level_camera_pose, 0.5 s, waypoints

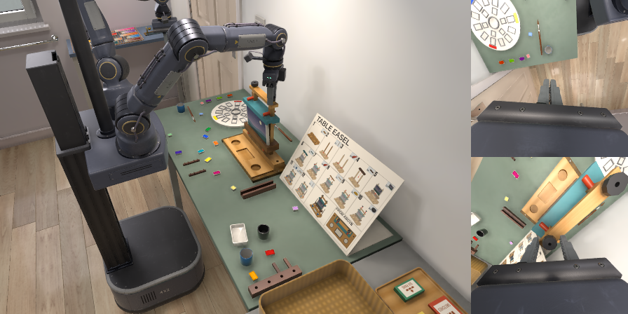R 109 616 1126, 0 100 1, 28 -1 96, 43. L -331 584 1596, 2 100 0, -99 2 -16, 2. Base. Camera 911, -2 62 79, 100 4 0
R527654531500600501528499596043 L417646649502600500401502484002 B500500500

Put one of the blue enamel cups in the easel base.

R518645524 L418667646515597483409507458054
